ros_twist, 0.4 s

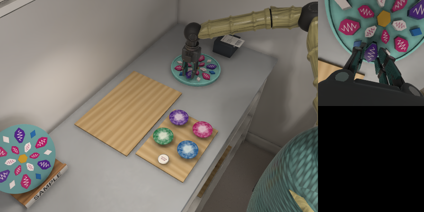R 771 -404 852, -1 0 -100, -96 -28 1, 33. Base. Camera 142 542 1823, 45 -51 -74, -75 -66 0

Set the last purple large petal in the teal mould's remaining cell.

twist: {linear: {x: -0.005, y: -0.003, z: -0.021}, angular: {x: 0.00, y: 0.00, z: 0.00}}
gripper: {position: 0.000}
cmd_vel: {linear: {x: 0.000, y: 0.000}, angular: {z: 0.000}}
